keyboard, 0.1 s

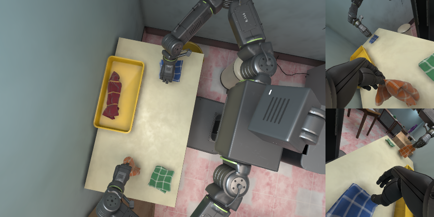R 36 903 240, 2 99 10, -18 10 -98, 27, tips 13 19 105, 17 59 105, 3 59 105, -10 59 102, -23 62 92. L -157 838 -216, -2 100 -9, -27 -9 -96, 0, tips 11 -39 105, 18 -46 106, 4 -45 107, -10 -38 102, -23 -40 92. Base. Camera 995, 0 100 8, 100 0 0

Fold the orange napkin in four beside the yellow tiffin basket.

L> d2 r1 w5
